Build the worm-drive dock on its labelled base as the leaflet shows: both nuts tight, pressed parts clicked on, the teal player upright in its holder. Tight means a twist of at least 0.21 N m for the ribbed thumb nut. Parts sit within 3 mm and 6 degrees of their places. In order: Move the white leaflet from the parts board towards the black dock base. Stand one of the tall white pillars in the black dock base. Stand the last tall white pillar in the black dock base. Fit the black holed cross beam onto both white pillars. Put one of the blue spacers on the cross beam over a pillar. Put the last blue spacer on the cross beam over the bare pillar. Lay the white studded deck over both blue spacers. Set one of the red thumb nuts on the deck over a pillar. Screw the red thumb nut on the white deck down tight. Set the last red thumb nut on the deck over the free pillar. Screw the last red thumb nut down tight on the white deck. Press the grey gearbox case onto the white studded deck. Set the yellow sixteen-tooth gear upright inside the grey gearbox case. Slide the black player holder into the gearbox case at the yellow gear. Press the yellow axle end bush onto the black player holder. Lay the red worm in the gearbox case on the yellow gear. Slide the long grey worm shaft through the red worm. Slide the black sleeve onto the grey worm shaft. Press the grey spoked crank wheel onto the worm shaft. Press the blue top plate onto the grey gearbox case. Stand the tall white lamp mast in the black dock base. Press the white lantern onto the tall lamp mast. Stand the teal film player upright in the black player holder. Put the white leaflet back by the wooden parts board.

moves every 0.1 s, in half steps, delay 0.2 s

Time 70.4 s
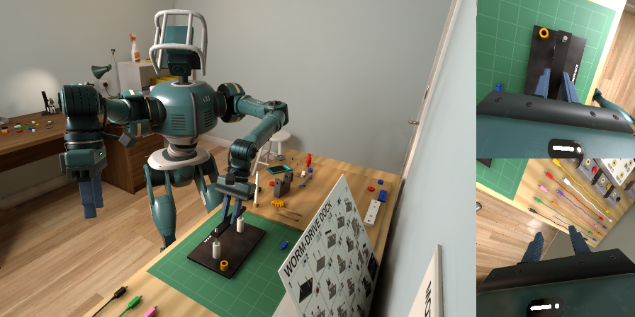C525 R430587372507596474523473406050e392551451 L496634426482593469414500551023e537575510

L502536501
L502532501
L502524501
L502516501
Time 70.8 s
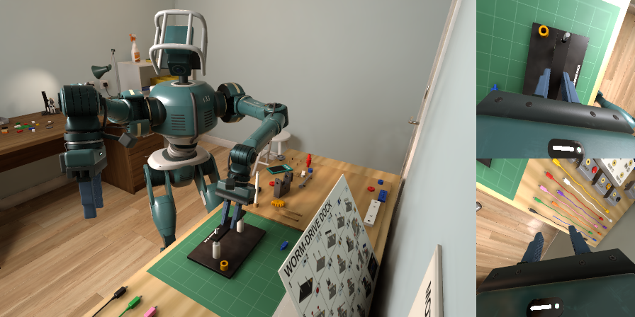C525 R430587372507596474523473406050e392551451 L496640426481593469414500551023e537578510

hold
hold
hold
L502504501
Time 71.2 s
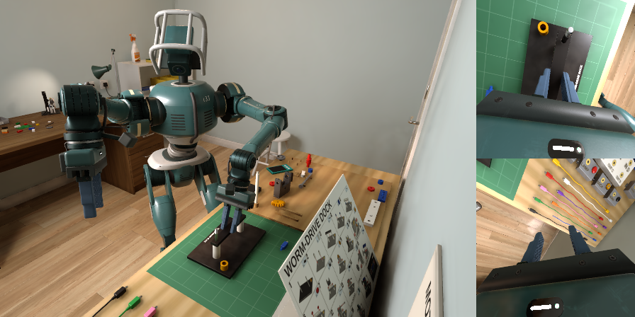C525 R430587372507596474523473406050e392551451 L496642426482593469414500551023e537579510

L501502498500500500515
hold
hold
hold
L499496502
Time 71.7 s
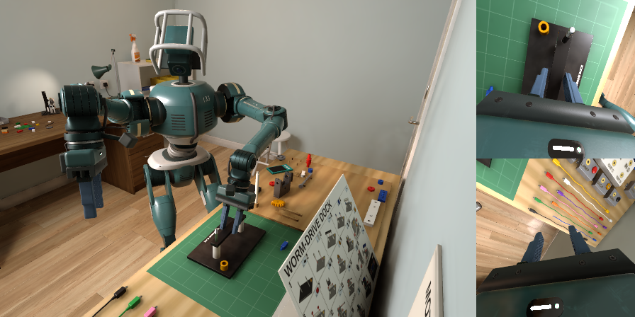C525 R430587372507596474523473406050e392551451 L496642425482593469414500551038e537579510

L500478504
L502460505
L504452506
L504458506
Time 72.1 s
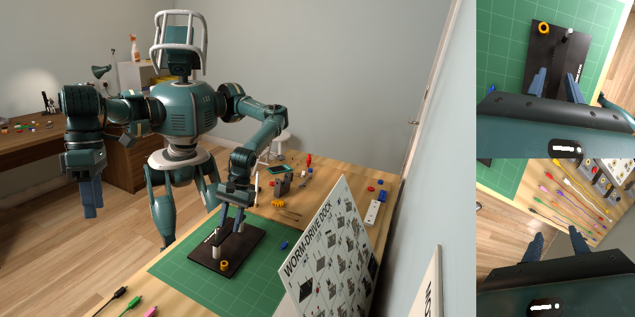C525 R430587372507596474523473406050e392551451 L496639426482593469414500551038e538578510

L503476503
L500492500
hold
hold
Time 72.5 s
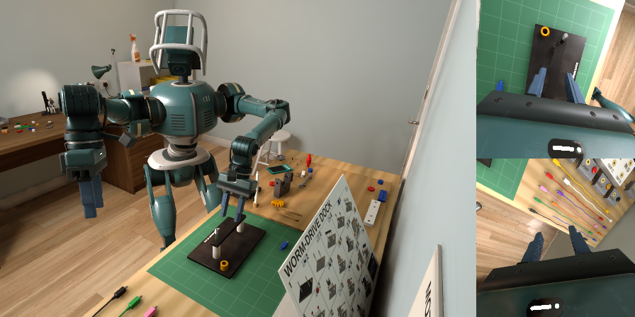C525 R430587372507596474523473406050e392551451 L497632427482593469414500551038e539574511

L513496490499482497504
L530492480496460494500e489474495
L549490482495442491500
L568488494495432491500
L583490515495428491500
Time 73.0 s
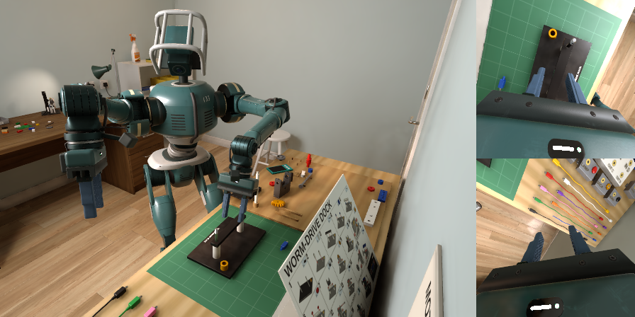C525 R430587372507596474523473406050e392551451 L501631424491593465405503532042e537569511

L594490535493428491500
L597492552495430491500
L598494566497434492500
L594498575497440492500
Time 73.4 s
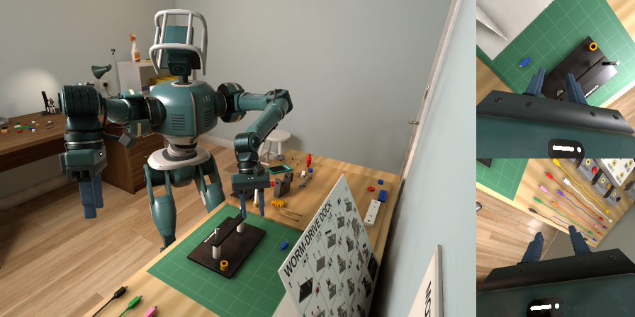C525 R430587372507596474523473406050e392551451 L517629427515591462402510485042e541563514

L588500581497444492500
L583502585496448494500e536474548
L580502588496450494500
L577504589497452492500
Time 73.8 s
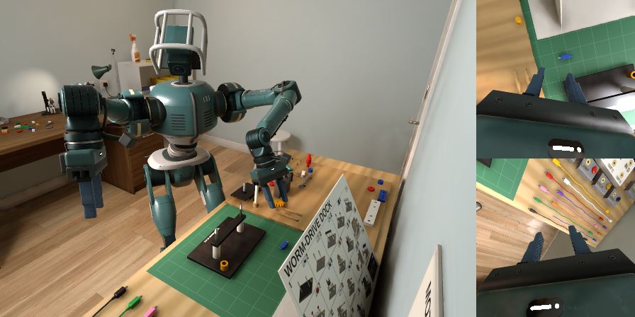C525 R430587372507596474523473406050e392551451 L538628443536589471420514442042e550558524

L574506592499454493500
L569506594498454495500
L566506595498454495500
L563508596498456495500e541520563
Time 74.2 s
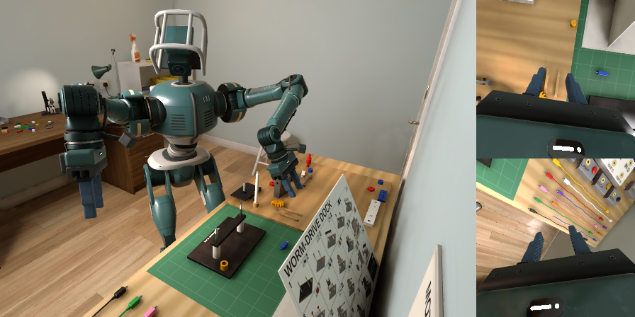C525 R430587372507596474523473406050e392551451 L555629463548586484446515417042e558554535

L563510598498456495500e545536569
L559512601498456495500e539536571
L555510601497456492500
L551512604497454492500
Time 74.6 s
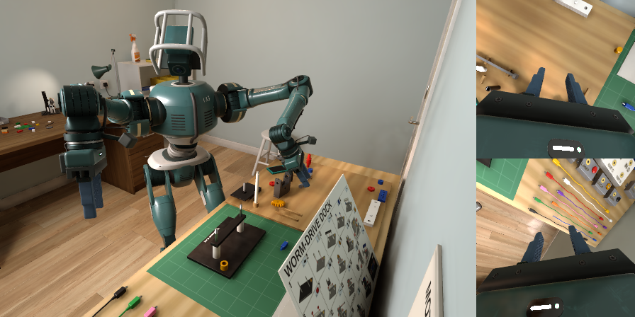C525 R430587372507596474523473406050e392551451 L571631488555584502483513402042e569560554

L549514605498452495500
L544516606498452495500
L540516606497450492500
L535518608497446492500
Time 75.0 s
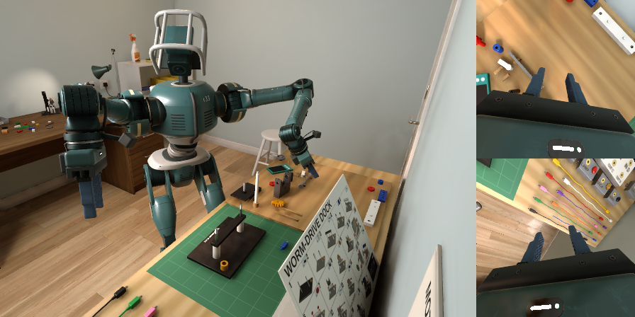C525 R430587372507596474523473406050e392551451 L581633508555582517514511402042e573563566

L529522610496442494500
L519524610497438492500
L508526603497436492500
L499524580497444492500
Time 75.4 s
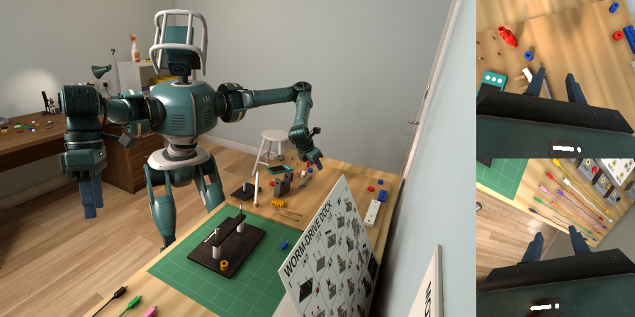C525 R430587372507596474523473406050e392551451 L590638535547580539558506419042e575572586

L494518556498456495500
L495510528499476497500
hold
hold
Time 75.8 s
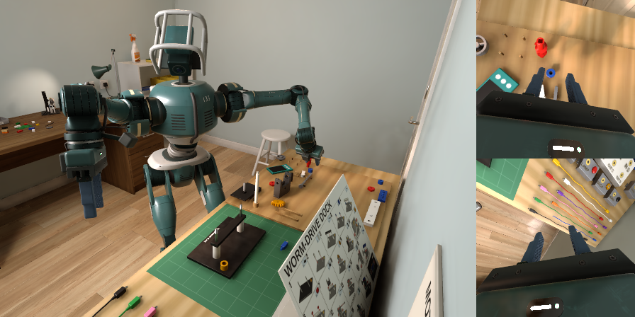C525 R430587372507596474523473406050e392551451 L590642550534579552583501444042e574575593

L500500500500500500500
L500500500
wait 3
L501516503501500498500
L500532504e502514494
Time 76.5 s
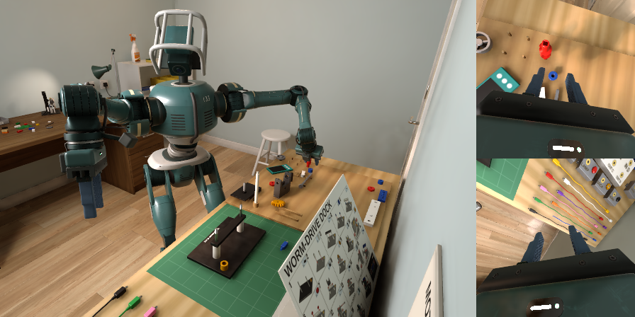C525 R430587372507596474523473406050e392551451 L589643551533579552585500447042e574576593

L501540507e502516496
L503538508e502514496
L506534507e501512498
L504528506e502514501
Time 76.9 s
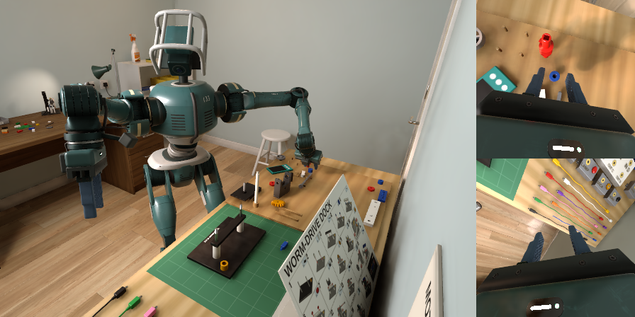C525 R430587372507596474523473406050e392551451 L590650553533578553585500447042e574578593

L503516503
hold
L500502500
L500502500500500500460
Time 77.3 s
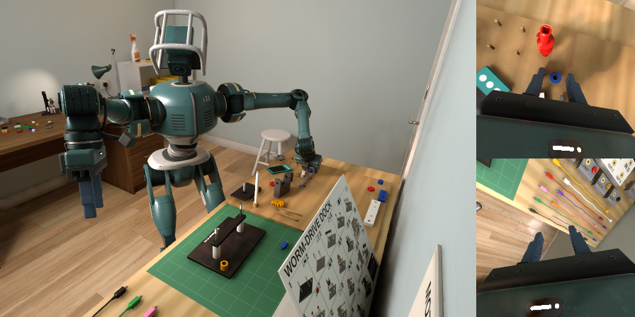C525 R430587372507596474523473406050e392551451 L591654553533578553585500447042e574580592

L500502500500500500460
L500502500500500500463
hold
hold
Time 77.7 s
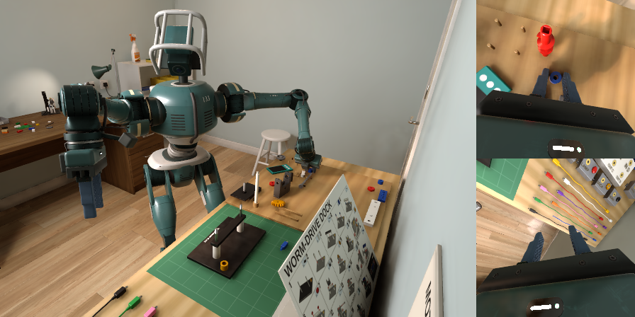C525 R430587372507596474523473406050e392551451 L590654553533578553585500447023e574580592

hold
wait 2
L502482501
L503462499500504500500
L506452481500520500500
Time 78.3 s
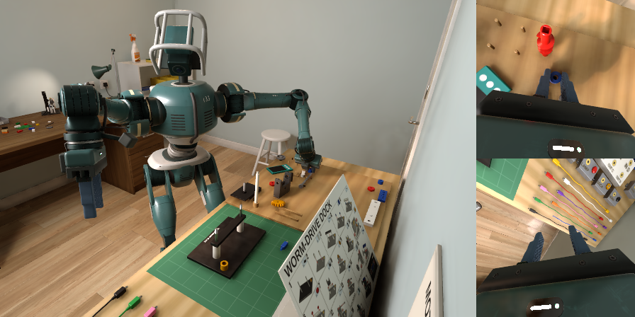C525 R430587372507596474523473406050e392551451 L590654553533578553585500447020e574580592

L512448457500538500500
L513448427500556500500
L508450404500568500500
L496454392501570498500
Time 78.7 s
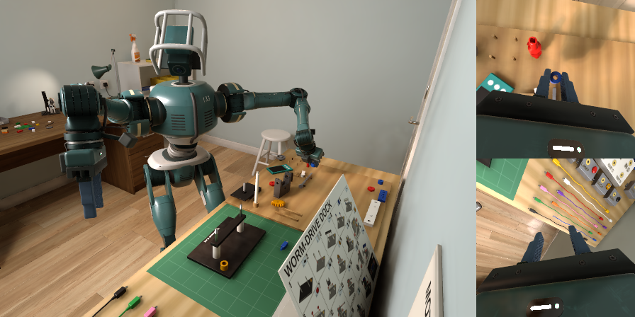C525 R430587372507596474523473406050e392551451 L592643547543578545572500431020e574579594

L483458386500566500500e506474455
L472462386500562500500e504470445
L464466389500560500500e500472444
L457470391500558500500
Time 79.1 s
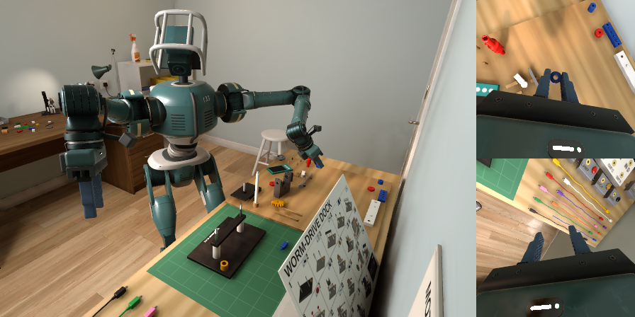C525 R430587372507596474523473406050e392551451 L590633523560578518529500404020e575574585

L453472391499554502500
L448474393499554502500
L442478397500554500500
L436478399498552499500e488478445
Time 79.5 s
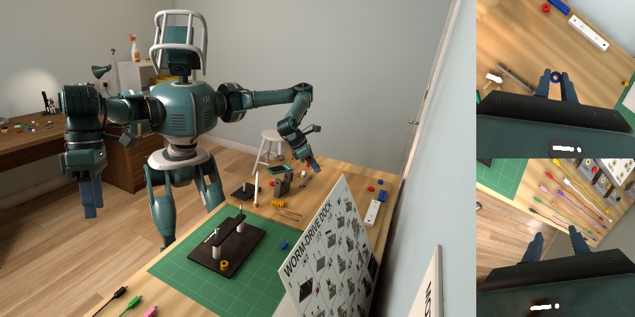C525 R430587372507596474523473406050e392551451 L579626495561578488480501402020e574568569

L432480399497552501500e486478446
L426482403499554502500e485484448
L422484406499556502500e484490450
L416486410500558500500e484492452
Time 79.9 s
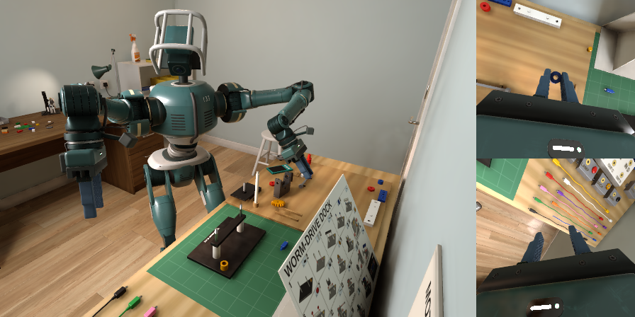C525 R430587372507596474523473406050e392551451 L566622476553578467447500415020e572565560

L412490415500558500500e481494453
L406490419499562502500e480498455
L401492426499566502500e482502460
L397496437499570502500e483504463
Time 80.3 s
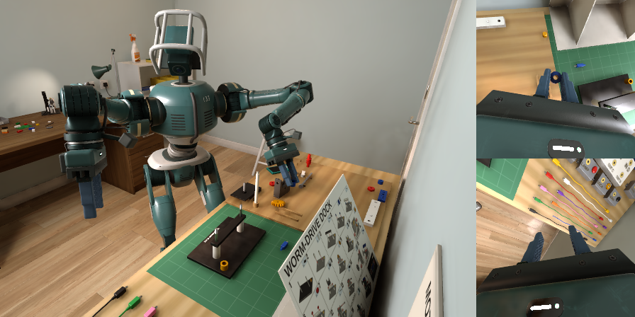C525 R430587372507596474523473406050e392551451 L544618454530578446412501452020e567562546

L396500449499574502500e485508468
L400502469499576502500
L409506490499576502500
L422512510500574500500
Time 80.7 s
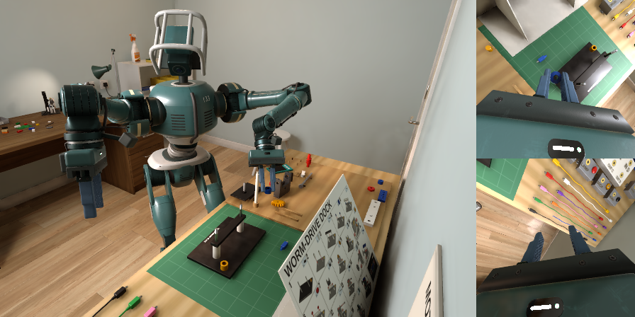C525 R430587372507596474523473406050e392551451 L521618443497579438400500505020e563564539

L439516522500568500500
L464526519499542502500
L487534510500516500500
L498524504
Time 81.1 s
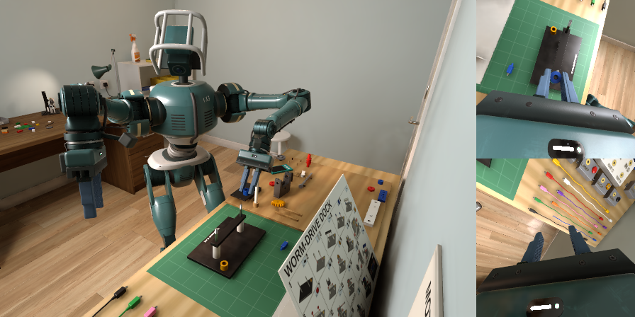C525 R430587372507596474523473406050e392551451 L508621445470579446412500548020e564568538

L500508500500500500500
hold
hold
hold
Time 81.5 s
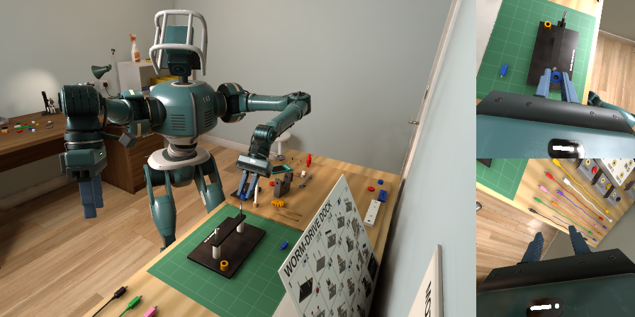C525 R430587372507596474523473406050e392551451 L507625446469578447414500551020e565572538

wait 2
L495502485
L488504471
L488510473
L493514482
L497516492
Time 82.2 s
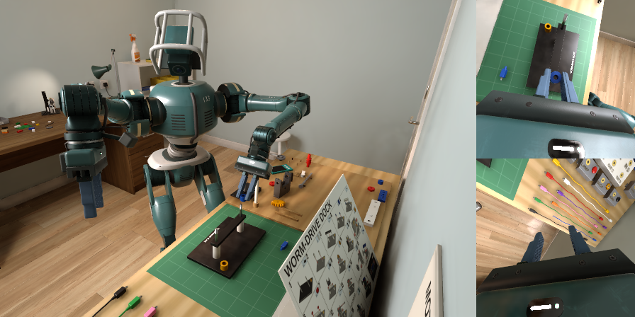C525 R430587372507596474523473406050e392551451 L506625443469579447414500550020e563572535

L499516497
L500510500
hold
hold
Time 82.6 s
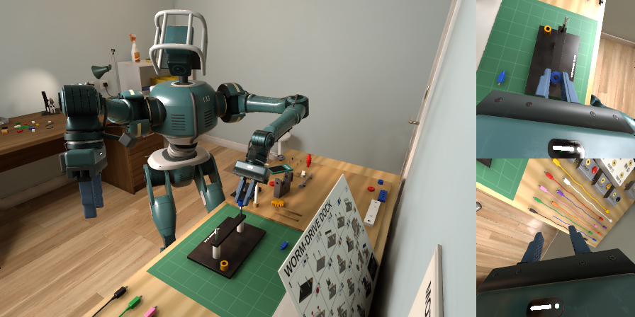C525 R430587372507596474523473406050e392551451 L505628441469578446414500550020e562574533

L499504502
L499500502
L497498501
Le497494497
L498504499
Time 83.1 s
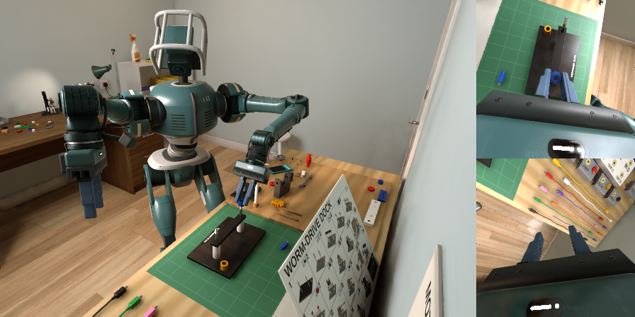C525 R430587372507596474523473406050e392551451 L505628441469578446414500550020e562574533

L500510500
L500510500
hold
hold
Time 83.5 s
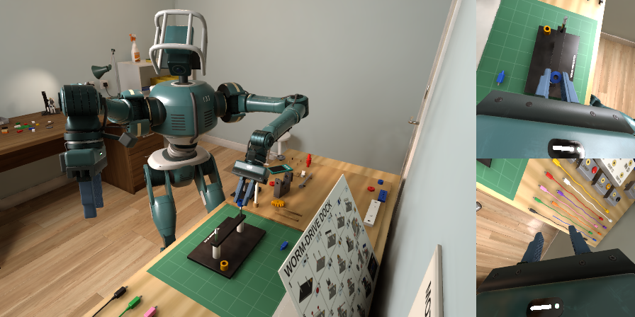C525 R430587372507596474523473406050e392551451 L505628440469578446414500550020e561573533

L500504500
L502498501
L504498502
L506498501
L504504502
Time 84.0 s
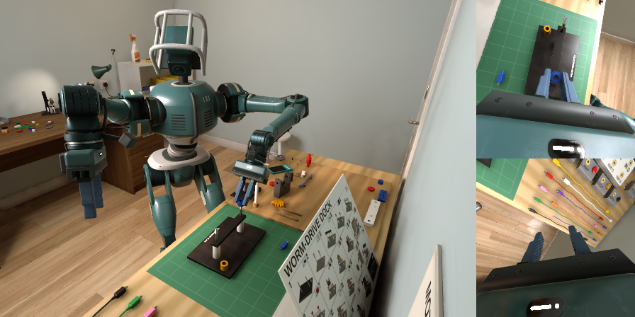C525 R430587372507596474523473406050e392551451 L505628441469579447414500550020e561573532

L502510501
hold
L500510500
hold
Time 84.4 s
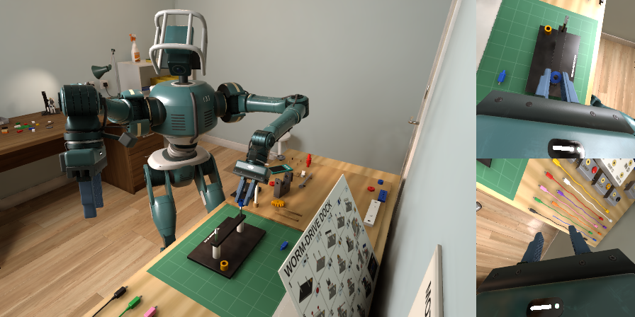C525 R430587372507596474523473406050e392551451 L506628441469578446414500550020e562573533

hold
L500504500
L500498500
L499498497
hold
L499504497
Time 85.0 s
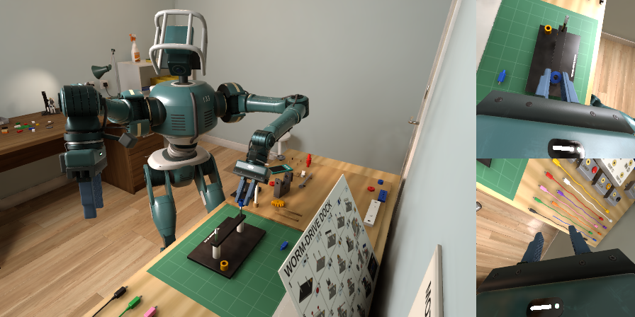C525 R430587372507596474523473406050e392551451 L506628441469579447414500550020e562573533

L498510499
L500510500
hold
hold
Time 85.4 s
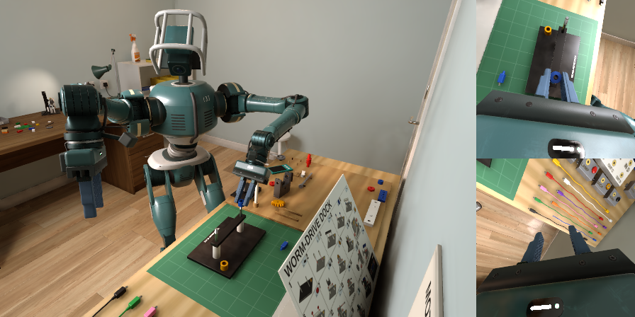C525 R430587372507596474523473406050e392551451 L505628440469578446414500550020e561574533

L500504500
L499498502
L498498504
L498498506
L500504504
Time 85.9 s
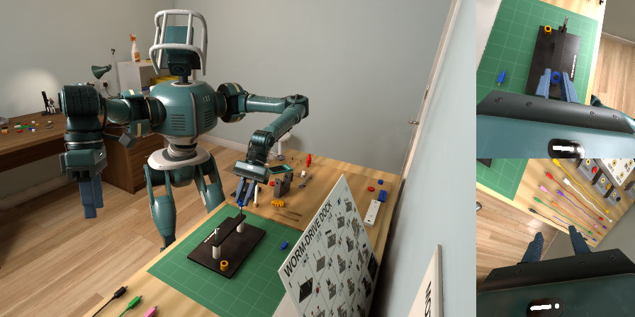C525 R430587372507596474523473406050e392551451 L505628440469579447414500550020e561573533

L501510503
L500510500
hold
hold
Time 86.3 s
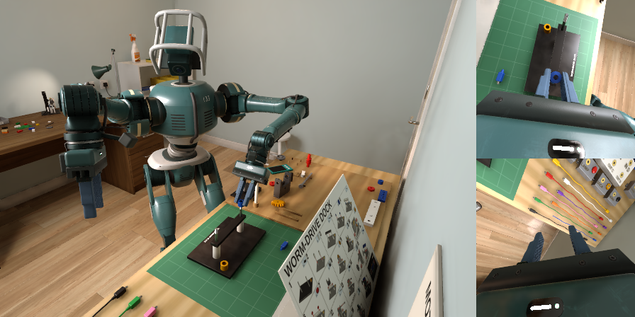C525 R430587372507596474523473406050e392551451 L505629441469579447414500550020e562574533

hold
L500508500
L500518500
L500518500
L500514500
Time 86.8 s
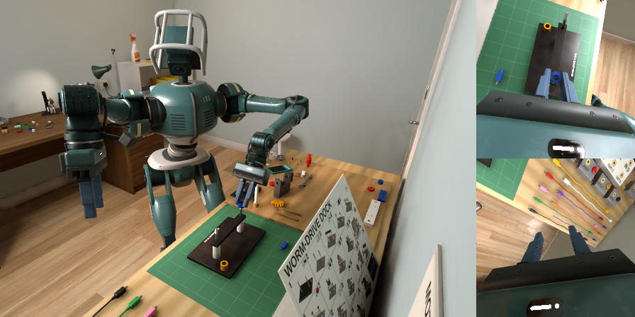C525 R430587372507596474523473406050e392551451 L505630441469579447414500550020e562574533

Le500500500
hold
hold
hold
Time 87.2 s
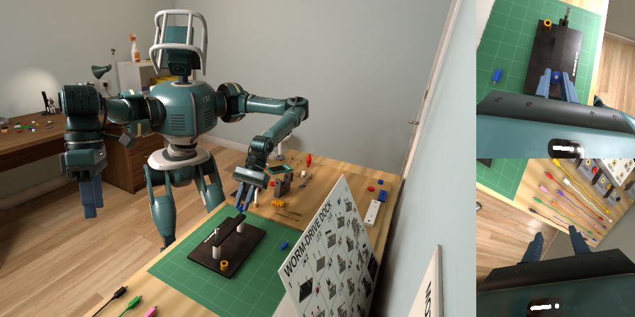C525 R430587372507596474523473406050e392551451 L505633441469579447414500550020e562575532

L500518500
L500534500
L500532500
L500520500
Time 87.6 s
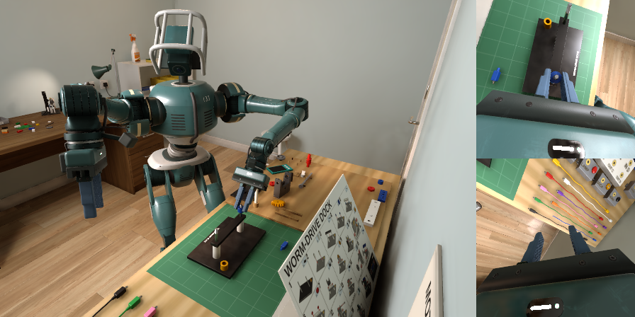C525 R430587372507596474523473406050e392551451 L505636441469579447414500550020e561577532

L500510500
hold
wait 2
L500500500500500500516
hold
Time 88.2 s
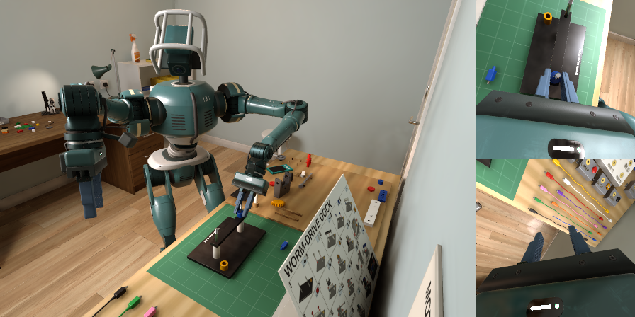C525 R430587372507596474523473406050e392551451 L505639441469578446414500550020e561578532

hold
hold
L500496500
L503480503
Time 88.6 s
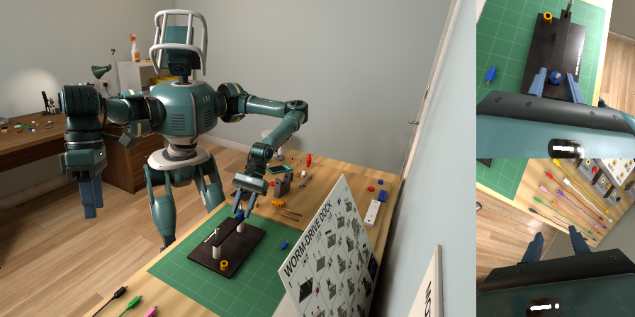C525 R430587372507596474523473406050e392551451 L505639441469578446414500550036e561579532

L505462509
L506456511e507472514
L506462511
L504478506
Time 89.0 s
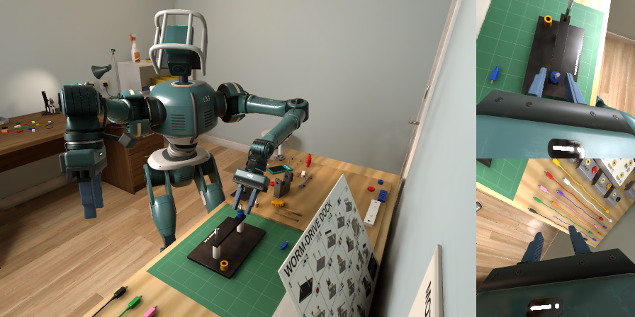C525 R430587372507596474523473406050e392551451 L506633442469578446414500550036e563575534

hold
hold
L513482505500486500506
L533464514500470500500
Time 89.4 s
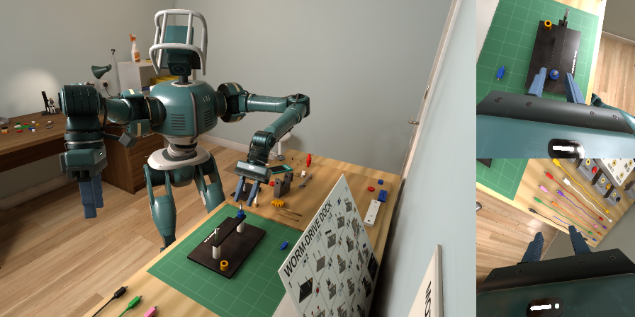C525 R430587372507596474523473406050e392551451 L506629443469578446414500550036e563573535

L560454528500462500500
L582456541502458501500
L593462548502462501500e528476573
L596470550500466500500e526482578
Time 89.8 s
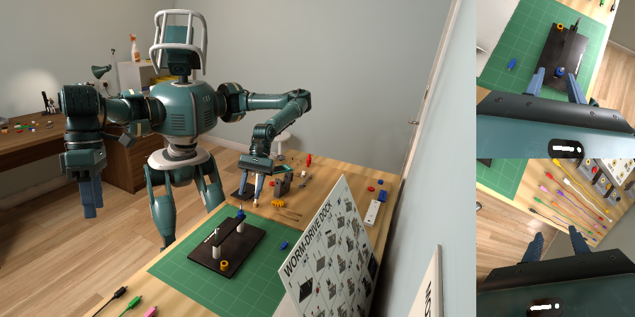C525 R430587372507596474523473406050e392551451 L514623447479578441406500533042e566568541

L600478551500470500500
L601484554501474498500
L599486553500474500500
L599490553500476500500
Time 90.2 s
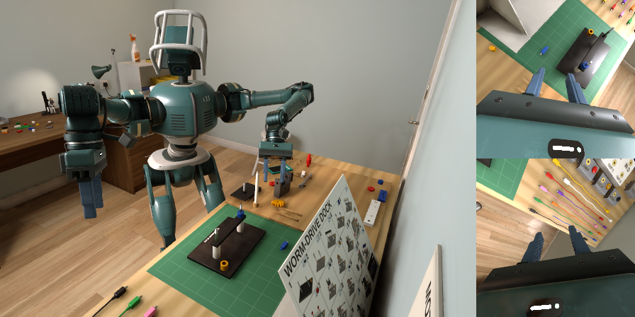C525 R430587372507596474523473406050e392551451 L535616458495578438400499507042e572565558

L601492554503476499500e507510575
L599494553503476499500e502508566
L599498553500478500500e500514567
L601502554500478500500
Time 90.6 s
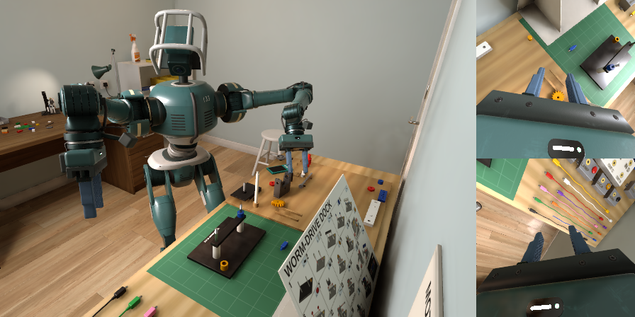C525 R430587372507596474523473406050e392551451 L557613470507578438401500488042e575568575

L600502556500478500500
L600504556500478500500
L599508553501478498500
L599510553501478498500
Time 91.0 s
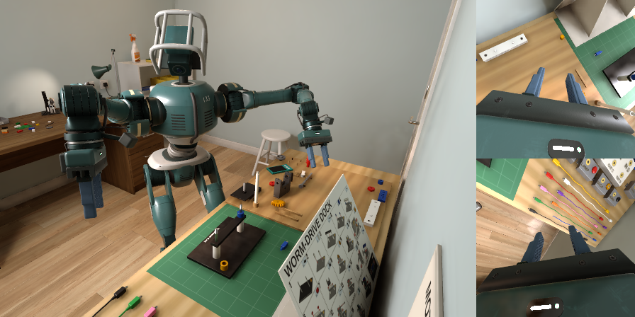C525 R430587372507596474523473406050e392551451 L580613482517579441404499471042e574572589

L600512556500478500500
L600514556500478500500
L598516555500478500500
L597520554500476500500
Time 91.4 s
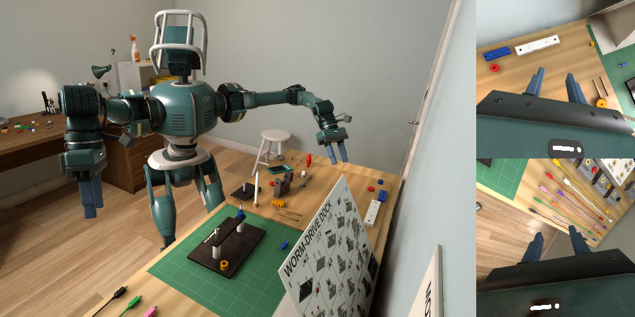C525 R430587372507596474523473406050e392551451 L602615494527579444410499456042e573576598

L597522554501476498500
L597526554501476498500
L597528554500474500500e500498496
L596534556500472500500e501494487
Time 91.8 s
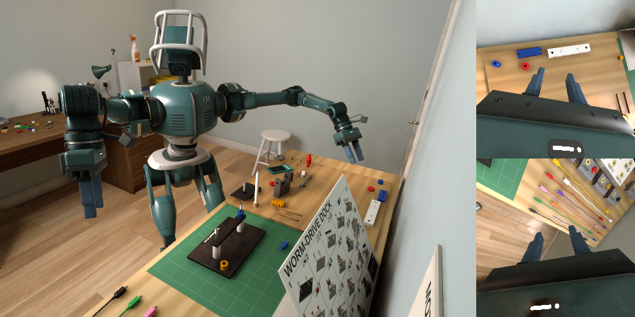C525 R430587372507596474523473406050e392551451 L626620508537579451421500439042e572579601

L593538552501470498500
L589546551501468498500
L581556550500464500500
L572562546500460500500
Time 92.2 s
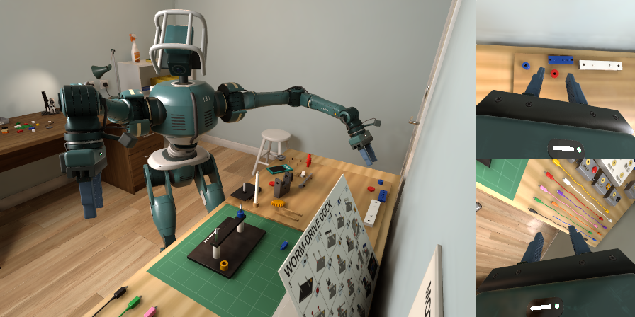C525 R430587372507596474523473406050e392551451 L647628520547579460436500423042e573578597

L548558529501464498500
L526544515501474498500
L510524507500486500500
hold
